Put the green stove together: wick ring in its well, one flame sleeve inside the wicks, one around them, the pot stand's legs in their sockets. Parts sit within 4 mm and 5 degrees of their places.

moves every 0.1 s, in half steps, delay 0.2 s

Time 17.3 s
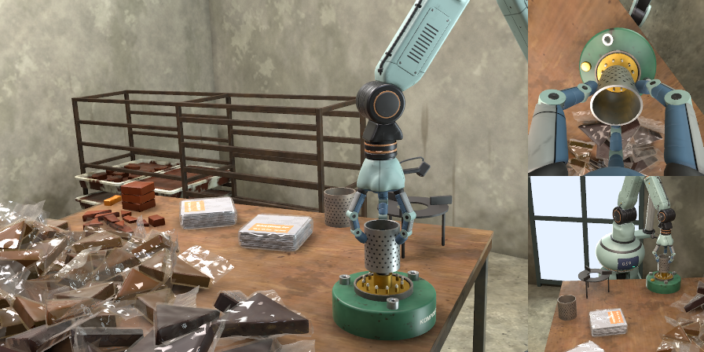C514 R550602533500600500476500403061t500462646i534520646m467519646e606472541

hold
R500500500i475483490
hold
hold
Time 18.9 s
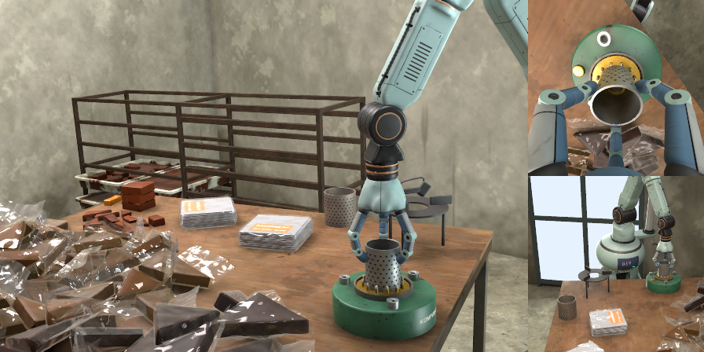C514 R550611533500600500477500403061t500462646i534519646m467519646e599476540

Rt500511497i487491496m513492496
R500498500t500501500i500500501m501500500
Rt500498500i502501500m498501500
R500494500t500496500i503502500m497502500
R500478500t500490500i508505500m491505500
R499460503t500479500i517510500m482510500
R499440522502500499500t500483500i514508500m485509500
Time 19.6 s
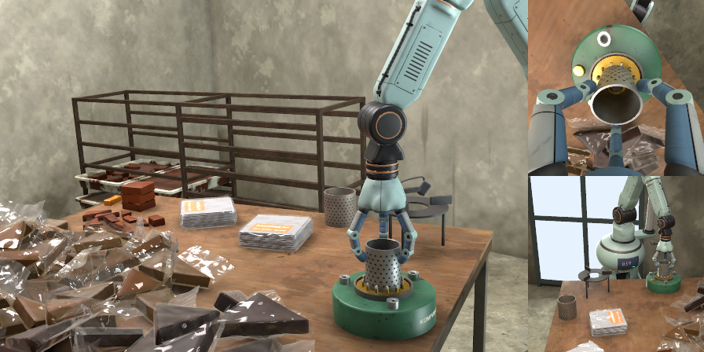C514 R550610533499600500477500403067t500459647i537521647m465521646e600475540

R499430545m491505500
R498448579504498499500t500498500
R496472611508496497500
R494492625508496497500
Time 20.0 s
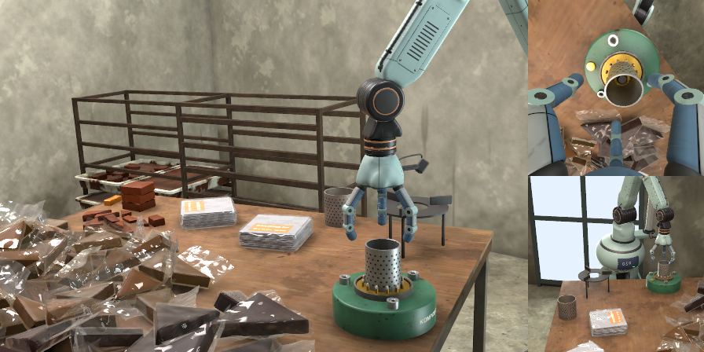C514 R550598538499600501477501403103t500440647i551529647m449530647e609470542

R496504628508496499500
R496508628510494499500
R496508630510494499500
R496510628510494499500
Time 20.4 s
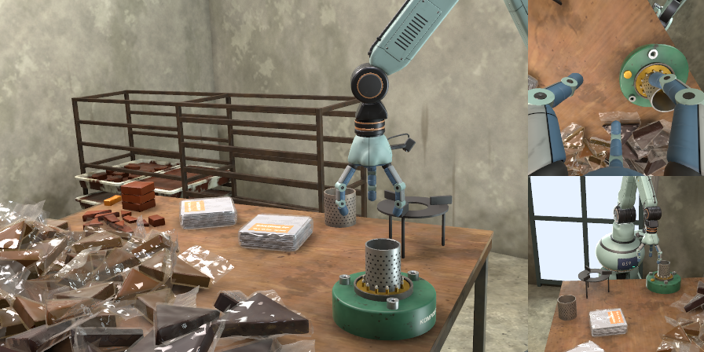C514 R549594564500600505480505402104t500440647i552530647m448530647e610470547

R496510628510496499500
R494508629510496499500
R494508629510494499500
R496510628510494499500
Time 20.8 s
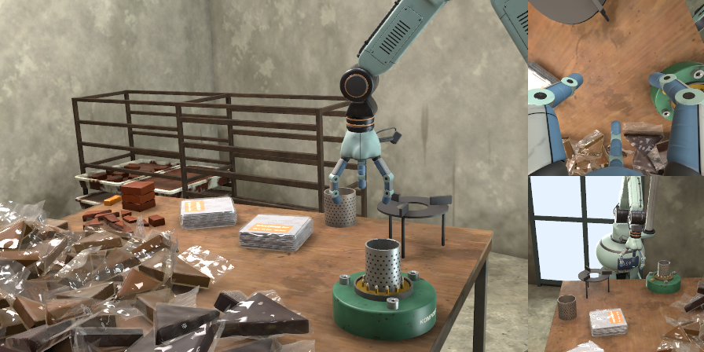C514 R549596592501599511484511402104t500440647i552530647m448530647e605474555

R496510628510496499500
R496508628511496501500
R496508628511494501500
R494510631510494499500
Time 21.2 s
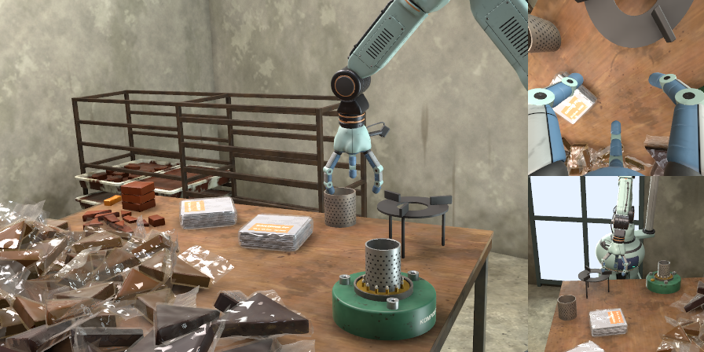C514 R549597617502599516488516402104t500440647i552530647m448530647e599480567

R494510629510496499500
R494510631510496499500
R494510629510494499500
R494516625
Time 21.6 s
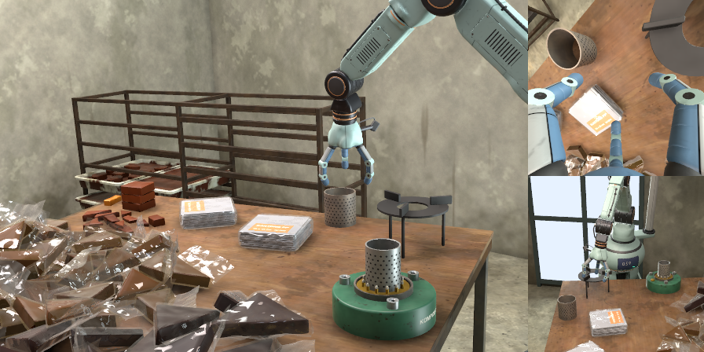C514 R548599645502597522492522403104t500440647i552530647m448530647e595490580

R496522616
R495534590503500501500
R496544563
R497542535
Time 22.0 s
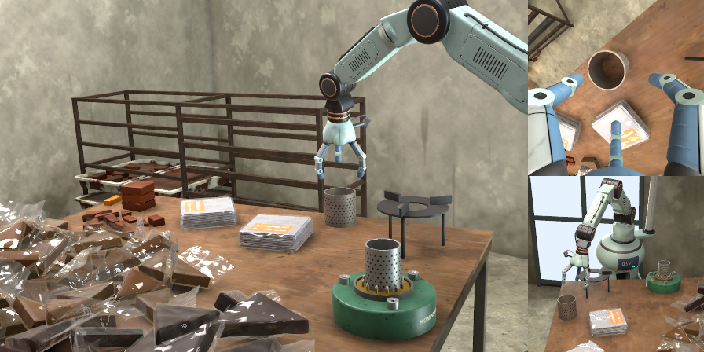C514 R547601676503596527495527404104t500440647i552530647m448530647e593504595

R498536511
R498522501
hold
hold
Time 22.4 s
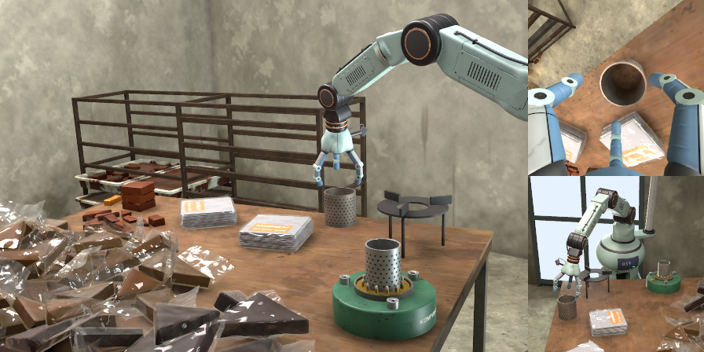C514 R547610685502596527494527404104t500440647i552530647m448530647e591514602

R500502500
hold
hold
R504510501
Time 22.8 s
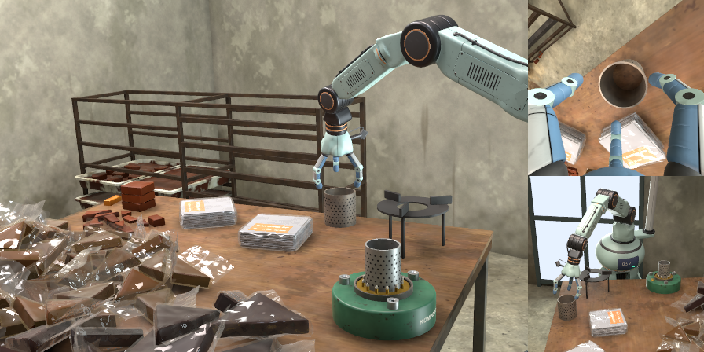C514 R547611685502596528494528404104t500440647i552530647m448530647e591515602

R508522504
R506538504
R503550503
R503550501
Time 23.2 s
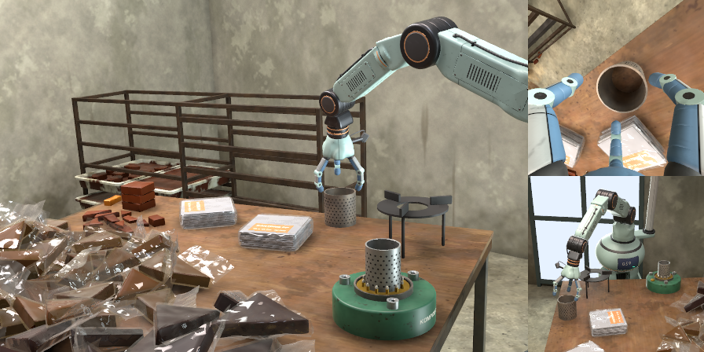C514 R548614685502596528494528404104t500440647i552530647m448530647e591516603

R502542499501500502500
R500528500
R500518500
R500508500
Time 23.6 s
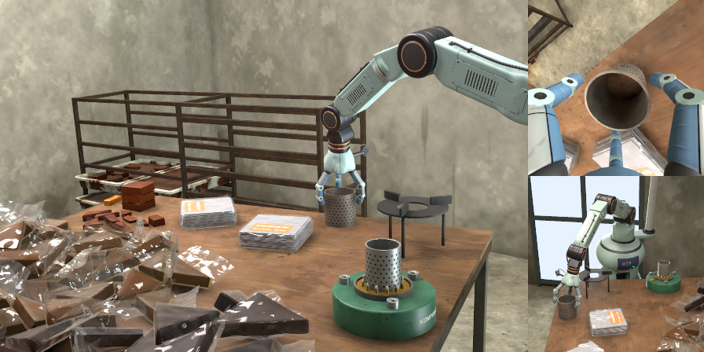C514 R548624685501596528494528404104t500440647i552530647m448530647e590521605

hold
R500500500
hold
Rt500507500i496498500m504498500
hold
Rm504498500
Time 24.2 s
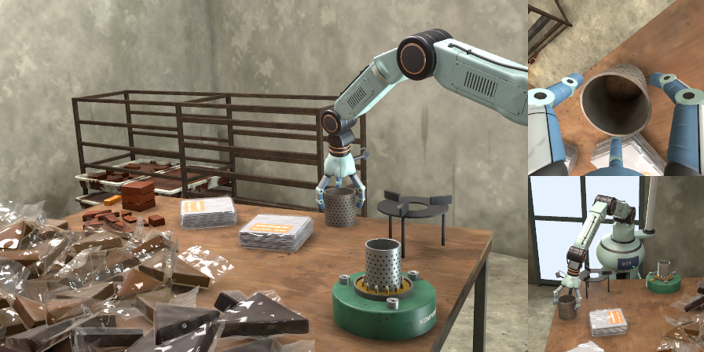C514 R548626685501596528494528404104t500440647i552530647m448530647e590522605

Rt500501500i496498500m504498500
Ri496498500m504498500
Rt500501500i496498500m504498500
Rt500502500i500501500m499500500
Rt500503500m499500500
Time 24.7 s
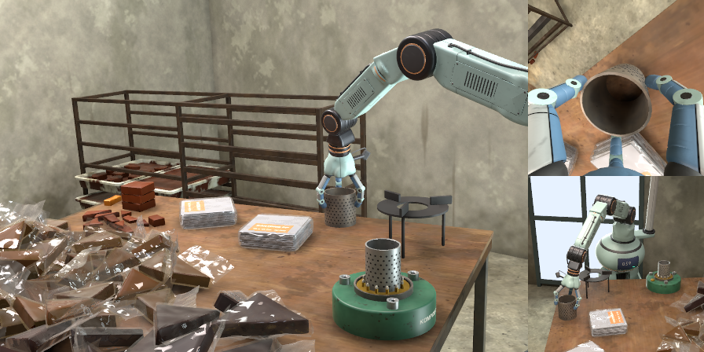C514 R548626685501596528494528404092t500446647i547527647m454527647e590522605

Ri495497500m505497500
Rt500510499i483490498m517491498
Rt500519497i473484495m527485495
Rt500521496i471484493m529484493
R500498500
R500482500t500519497
R500458500
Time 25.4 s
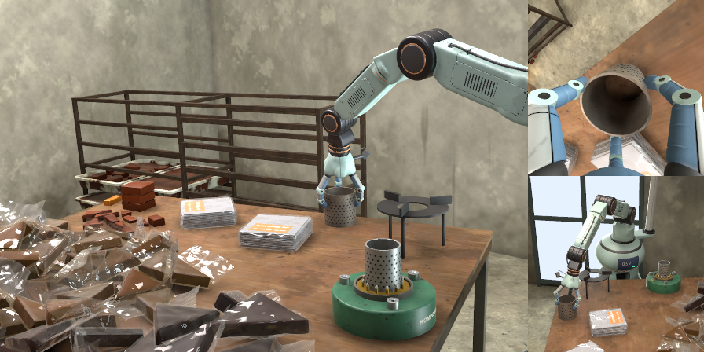C514 R548626685501596528494528404087t500450646i546526647m455526647e590522605

R500426500i471483493
R499402498
R500384487
R500380470
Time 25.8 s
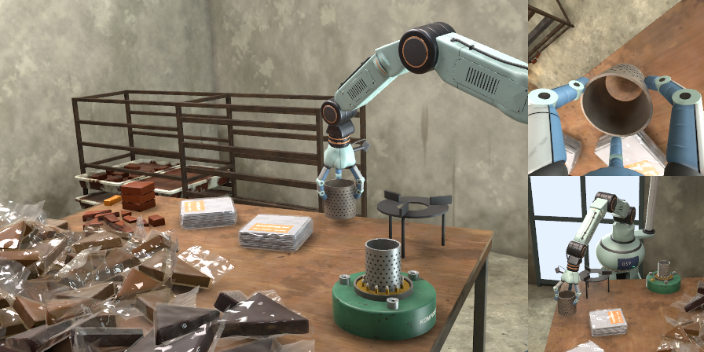C514 R548617685501596528494528404086t500451646i545526647m455526647e591517603

R503398435
R503424404
R502456383
R503480374i470484493m529484493
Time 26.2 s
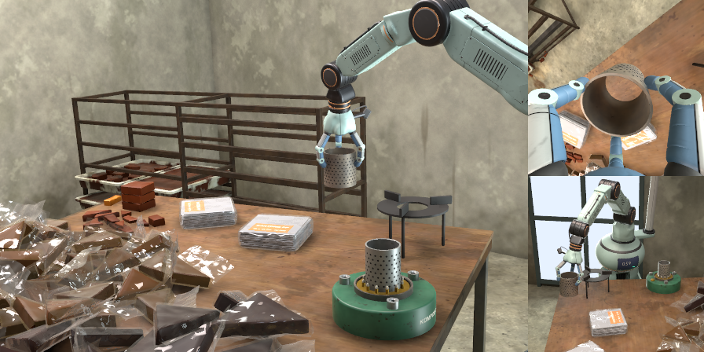C514 R548593678501596528494528404086t500451646i545526647m455526647e595501594

R504490370
R503492368
R504494370
R504494370
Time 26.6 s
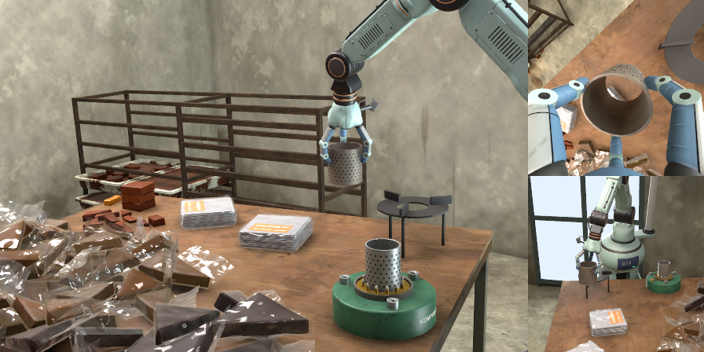C514 R549586651501596528494528404086t500451646i545527647m455526647e599484576

R504494370
R503494368
R503492368
R504492370
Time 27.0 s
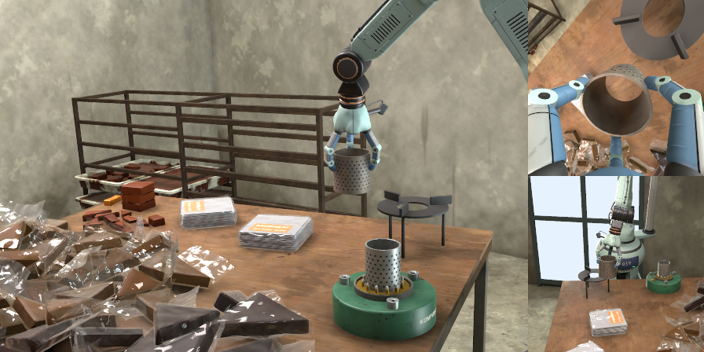C514 R549585623501596528494528404086t500451646i545527647m455526647e605475561

R504494370
R501494368
R501494368
R501494368
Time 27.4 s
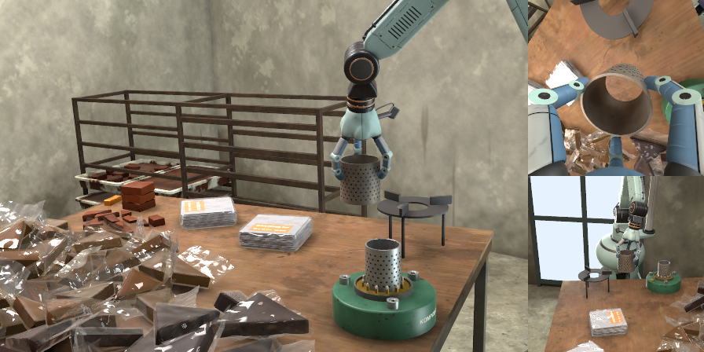C514 R550583597501596528494528404086t500451646i545527647m455526647e613469550

R502492370
R502494370i470485493m529485493
R500494373
R501496379
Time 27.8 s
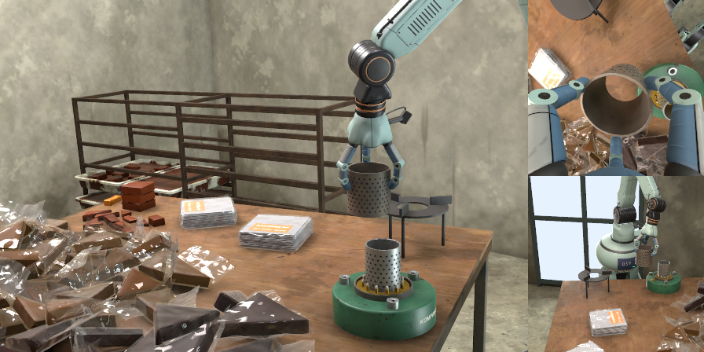C514 R550582569501596528494528404086t500451646i545527647m455526647e618467544

R500500396499500498500
R500506420
R500518451
R499524479
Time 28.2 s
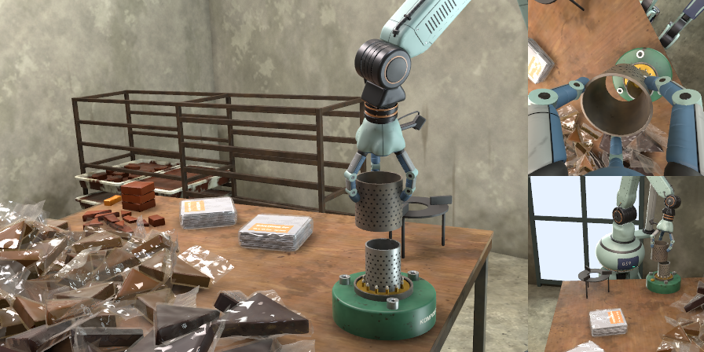C514 R550581540501596529494529404086t500451646i545527647m455526647e617467540

R498518494
hold
Rm530486493
R500500500
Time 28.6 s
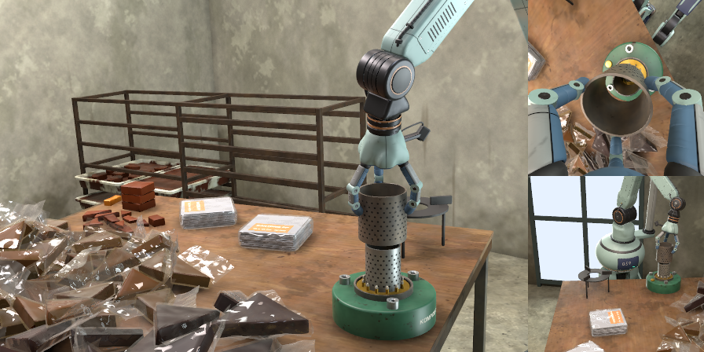C514 R550584533502596528494528404086t500451646i545527647m455526647e613469538

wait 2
R501506502494500502500
R503514501491500503500
R503522501
R500530500
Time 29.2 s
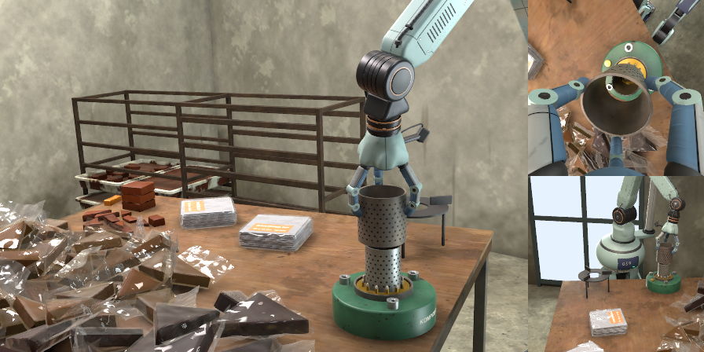C514 R550585533502596527494527404086t500451646i545527647m455527647e613469538

R500544500
R500558500
R500562500
R500558500
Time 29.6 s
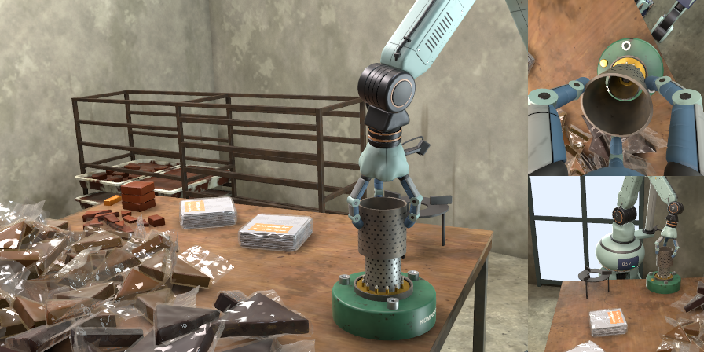C514 R550593533500597524494524403086t500451646i545527647m455527647e609470537

R500540500
R500522500
R500516500
R500514500
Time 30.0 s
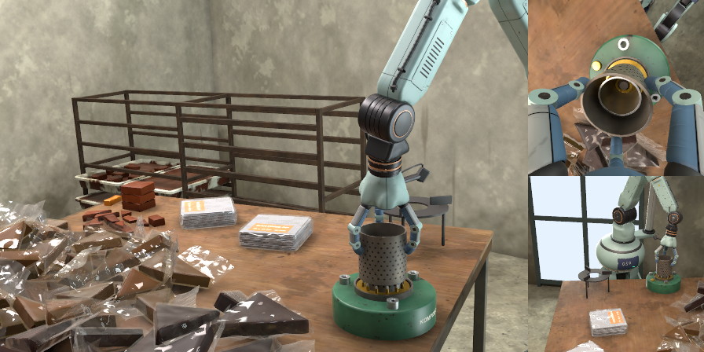C514 R550605533501597524494524403086t500451646i545527647m455527647e601475535

R500514500
R502512499
hold
R500500500
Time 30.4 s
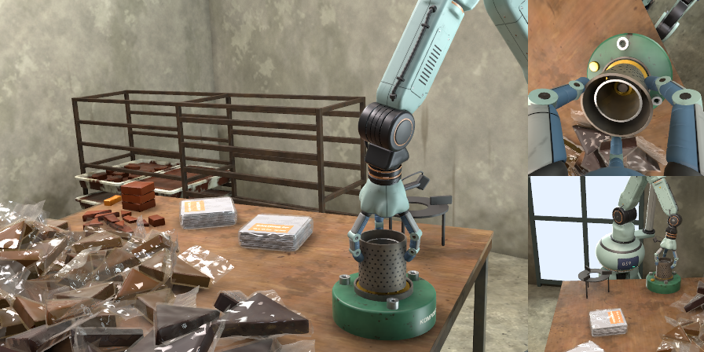C514 R550608533501597524494524403086t500451646i545527647m455527647e598476535

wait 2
Rt500509499i484492498m516493498
Rt500501500i500500501m500500501
R500498500t500498500i502501500m498501500
R500494500t500496500i503502500m497502500
R500478500t500488500i508504499m492504499
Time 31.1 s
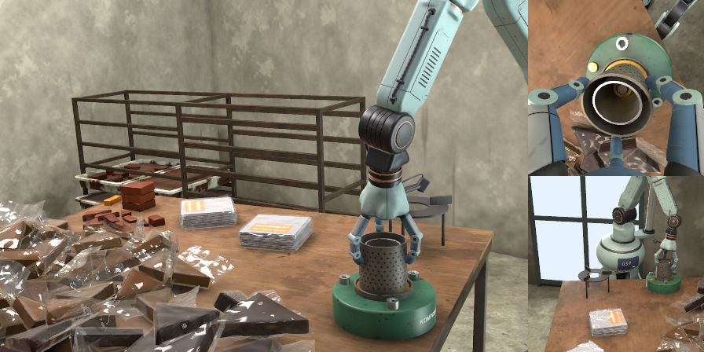C514 R551609533501597524494524403088t500451646i546528647m454527647e598477535

R501460502t500484500i512506499m488506499
R507436514497502499500t500489500i507504500m492504500
R514420533494506500500
R526436569488512502500
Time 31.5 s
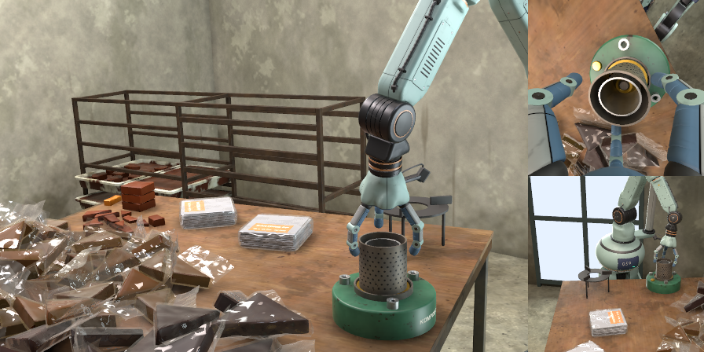C514 R551603534500597524494524403113t500436646i556533646m445532646e601474535

R540466603484514503500i500499500
R546490620484516503500
R549504623484518503500
R549510623484516503500
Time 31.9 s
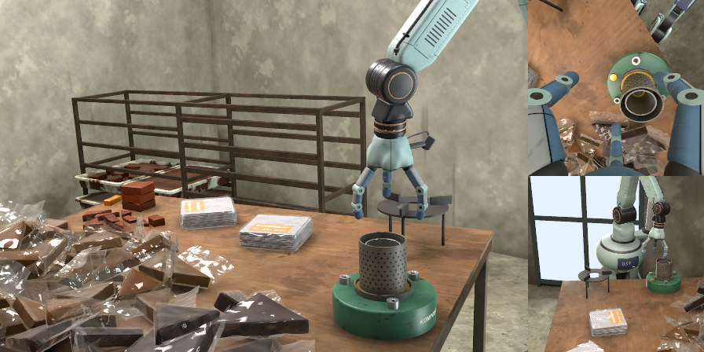C514 R557591551500599514485514402116t500434646i557533647m443533647e617467542

R547510623486516503500
R548512625486516503500
R545512624484516503500
R545512624484518503500
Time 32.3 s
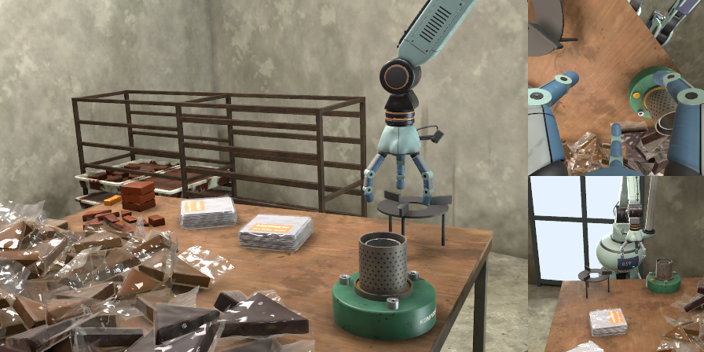C514 R568593578498600501473501404116t500434646i557533647m443533647e622466547

R548512625486518503500
R548512625486516503500
R547514623486514503500
R546514620490512501500
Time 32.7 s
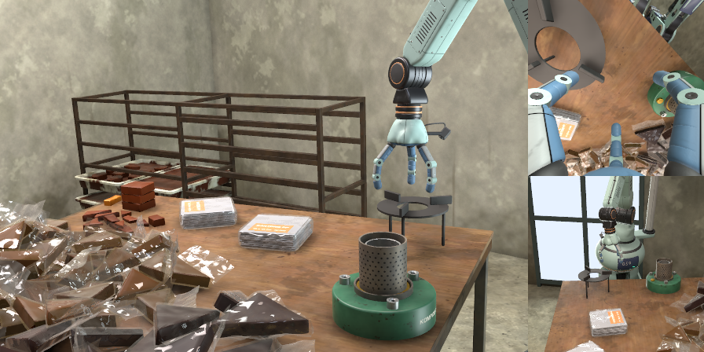C514 R579595605494599489461488409116t500434646i557533647m443533647e617469558

R542514615494510500500
R535516596
R527520573500502500500
R516524541
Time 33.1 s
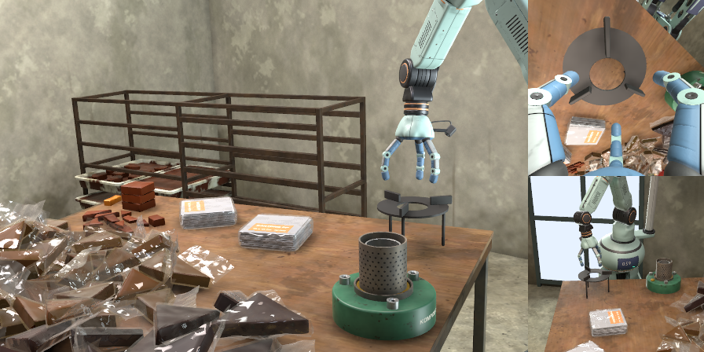C514 R588598630491598482454480414116t500434646i557533647m443533647e614477577

R508526516
R501518504
hold
hold
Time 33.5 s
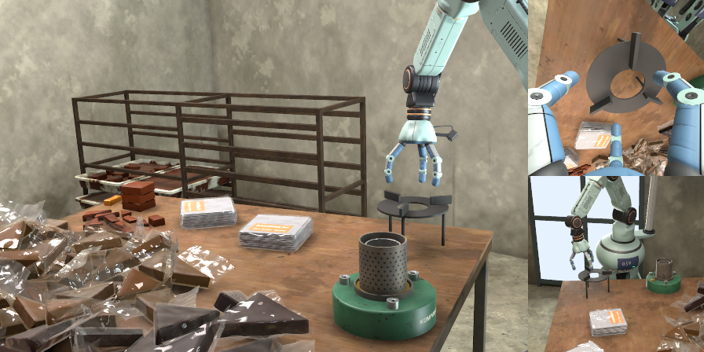C514 R592603638491598482454480414116t500434646i557533647m443533647e614482586

hold
hold
R505514502
R508526506
R506538506
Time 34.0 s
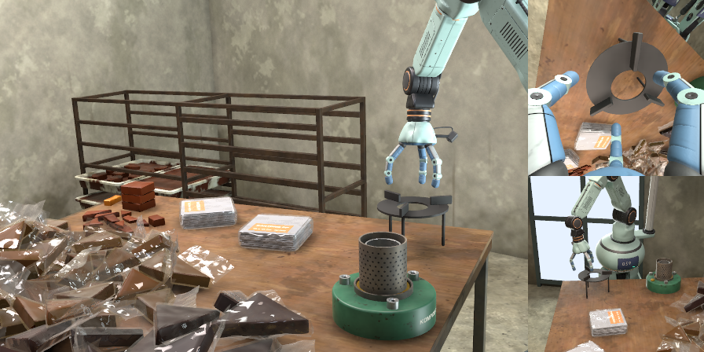C514 R592603638491598483454481414116t500434646i557533647m443533647e614482587

R503546503
R500538500
R500524500
R500512500
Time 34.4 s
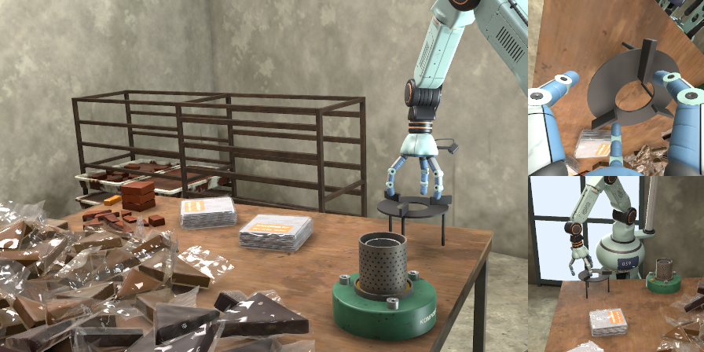C514 R593612639491598482454480414116t500434646i557533647m443533647e613486591

hold
hold
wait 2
Rt500519501i492496500m507495500
hold
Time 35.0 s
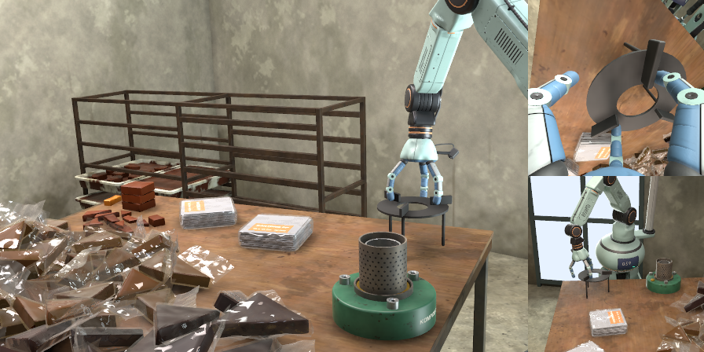C514 R593614639491598483454480414116t500434646i557533647m443533647e612487593

Rt500519501i493496500m507496500
R500500500t500516500i493496500m504498500
Rt500518498i491494500m506497500
Rt500518498i489492500m508494500
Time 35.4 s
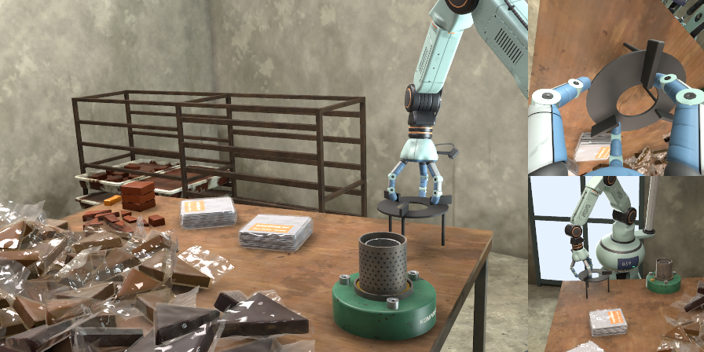C514 R593614639491598483454480414096t500451648i552530646m448530647e612487593

Rt500520496i489489500m509491500
Rt500520496i490487500m510488500
Rt500521495i492485500m509486500
Ri492484500m508484500
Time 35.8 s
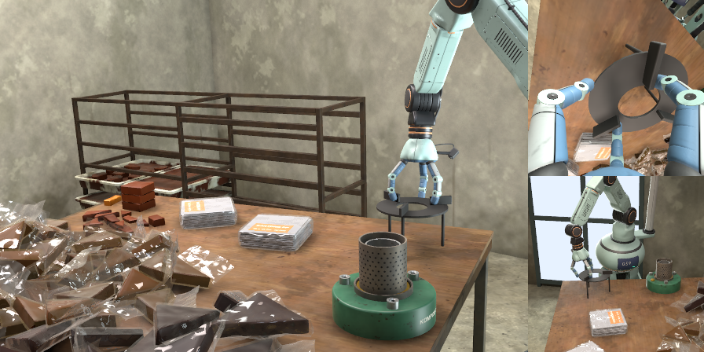C514 R593614639491598483454481414094t500456648i551532646m449532646e612487593

hold
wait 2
R500482500
R500458500
R499426496500498500500
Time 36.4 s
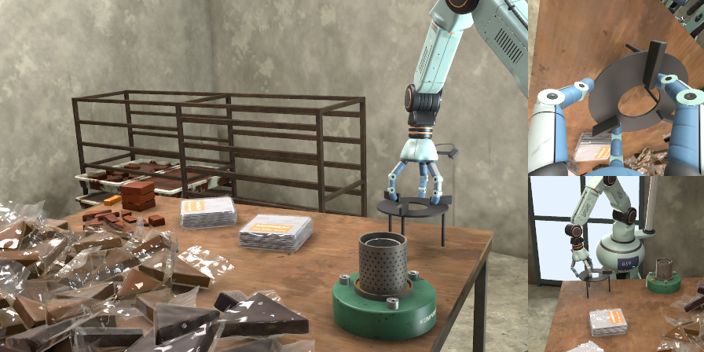C514 R593614639491598483454481414094t500456648i552532646m449531647e612487593

R494400489498494501500
R484390467498490501500
R476394443498486501500
R465412417498484501500
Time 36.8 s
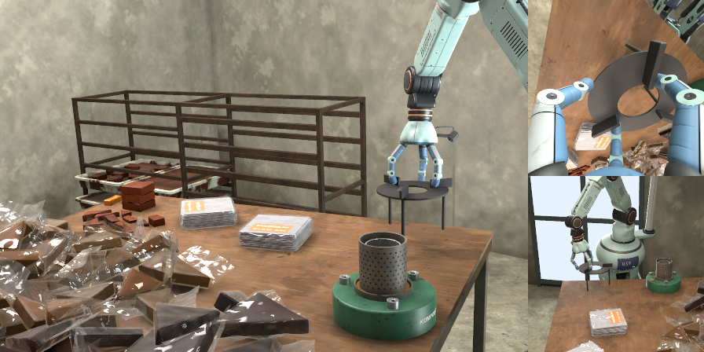C514 R593603638491598483455481413094t500455648i552532646m449530647e615480585

R455436401498484501500
R449450391498484501500
R450458386498484501500
R450460386497484499500
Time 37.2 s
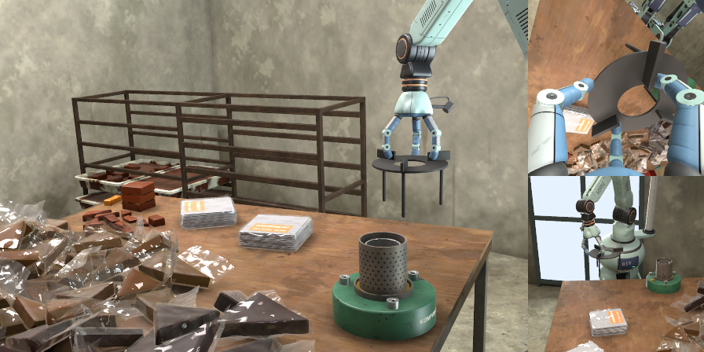C514 R585581621493598483465482408094t500455648i552531646m449530647e618471565

R448460387497482499500
R448460387496482501500
R448460387496484501500
R449460384498484501500
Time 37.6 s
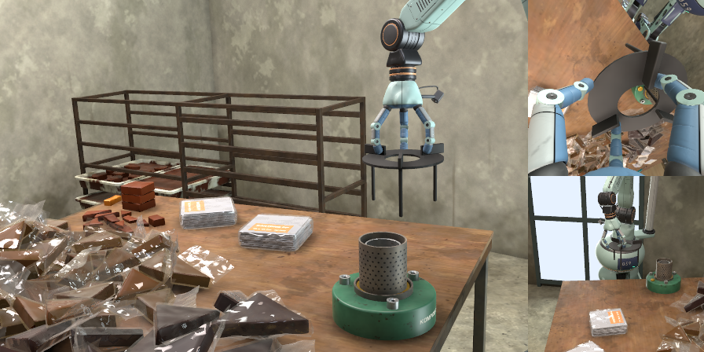C514 R573572596497599483477483404094t500455648i552531646m449530647e624466549

R448462387498484501500
R448464387496484501500
R446474387496484501500
R451510396496484501500
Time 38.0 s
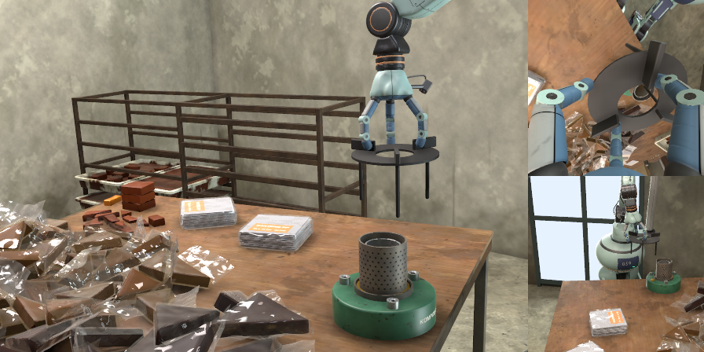C514 R562564571499599484489484402094t500455648i552531646m449530647e631464542

R456552409496484499500
R472588444496490499500
R487606475496496501500
R497600492
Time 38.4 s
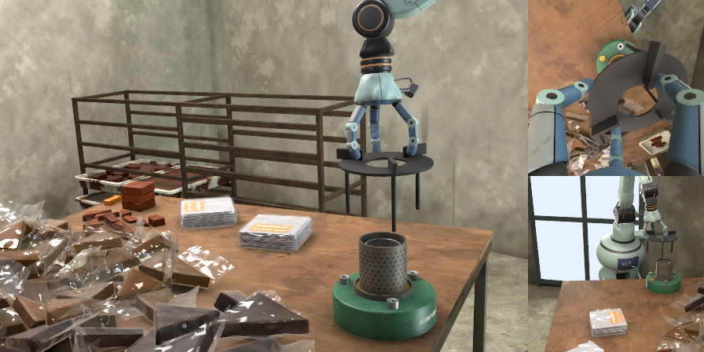C514 R553564551501599484500484401094t500455648i552531646m449530647e627464543

R500584500
R500560500498500501500
R500538500
R500518500
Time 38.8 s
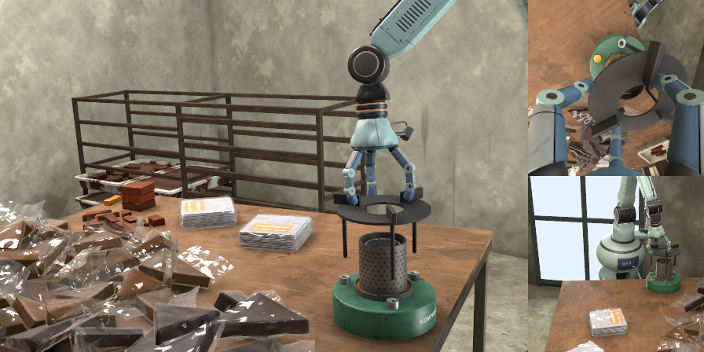C514 R550585545502598483503483402094t500455648i552531646m449530647e615468545

hold
hold
hold
hold
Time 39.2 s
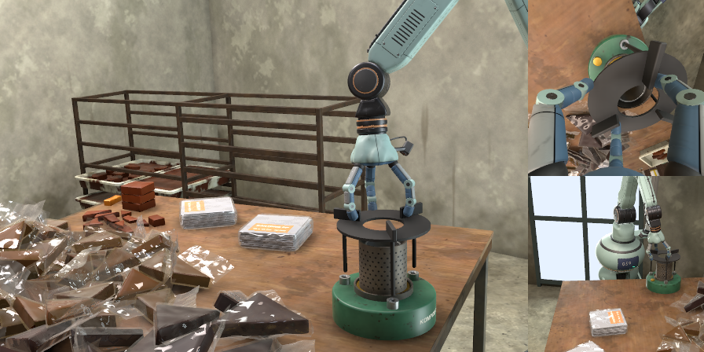C514 R550593545501598483503483402094t500455648i552531646m449530647e611470546

R501504502496498501500
R501510502
R499514503496500501500
R498514501
R500512500
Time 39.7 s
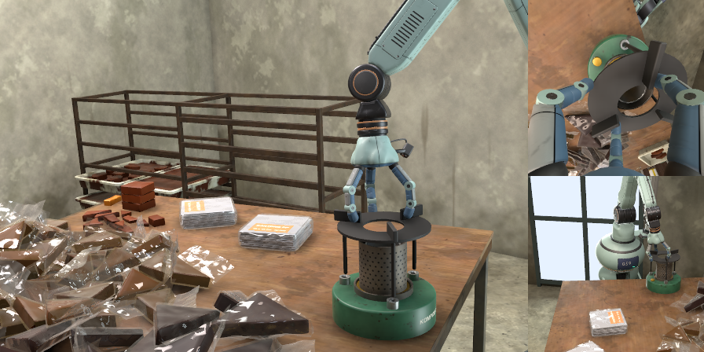C514 R550594546501598482504482402094t500455648i552531646m449530647e610470546

R502512499
R500510500
R500508500
hold
